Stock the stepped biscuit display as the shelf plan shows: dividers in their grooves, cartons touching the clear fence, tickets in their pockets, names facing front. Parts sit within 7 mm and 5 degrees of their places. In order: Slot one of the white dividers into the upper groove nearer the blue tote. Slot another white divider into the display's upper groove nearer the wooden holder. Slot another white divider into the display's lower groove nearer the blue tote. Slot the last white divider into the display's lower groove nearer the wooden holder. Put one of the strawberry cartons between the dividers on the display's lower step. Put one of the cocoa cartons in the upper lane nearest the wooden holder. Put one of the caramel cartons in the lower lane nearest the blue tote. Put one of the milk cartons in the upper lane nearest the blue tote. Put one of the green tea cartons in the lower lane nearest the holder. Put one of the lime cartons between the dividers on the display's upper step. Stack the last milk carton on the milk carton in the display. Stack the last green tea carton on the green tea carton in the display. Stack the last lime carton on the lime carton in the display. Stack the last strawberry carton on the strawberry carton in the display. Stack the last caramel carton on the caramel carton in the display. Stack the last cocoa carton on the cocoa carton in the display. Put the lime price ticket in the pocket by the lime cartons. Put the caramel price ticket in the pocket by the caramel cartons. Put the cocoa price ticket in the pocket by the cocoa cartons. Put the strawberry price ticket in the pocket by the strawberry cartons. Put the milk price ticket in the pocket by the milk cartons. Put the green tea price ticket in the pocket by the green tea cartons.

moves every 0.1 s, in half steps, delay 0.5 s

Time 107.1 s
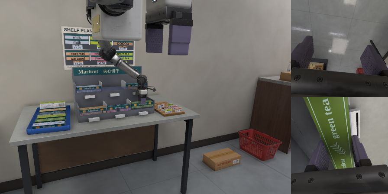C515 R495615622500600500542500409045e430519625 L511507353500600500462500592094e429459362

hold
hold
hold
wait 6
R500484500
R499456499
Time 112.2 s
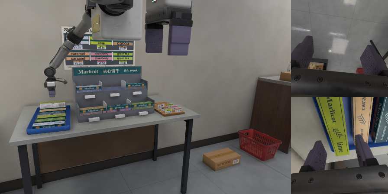C515 R325604615500600500536499407058e374491620 L511508353500600500462500592094e429458362

hold
R500516500
R499530501
R501538499
R503532500
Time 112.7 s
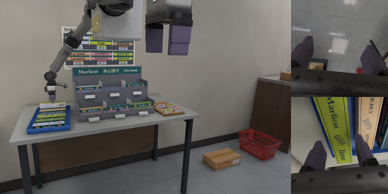C515 R325610616500600500536500407058e372498615 L511507353500600500462500592094e429459362

R501520501
hold
hold
hold
R500500500500500500481
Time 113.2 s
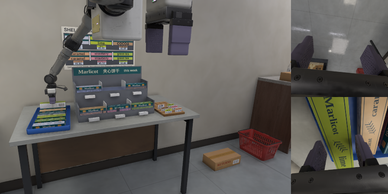C515 R325616616500600500536500407058e372503612 L511507353500600500462500592094e429459362

hold
hold
hold
hold
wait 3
R500490500
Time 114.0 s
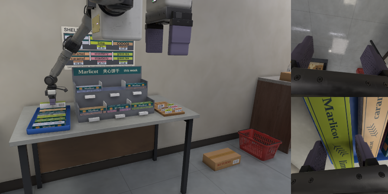C515 R325618616500600500536500407058e372506610 L511507353500600500462500592094e429459362

R499470501
R502448496
R509430483
R527430461
R543438438
R556452420
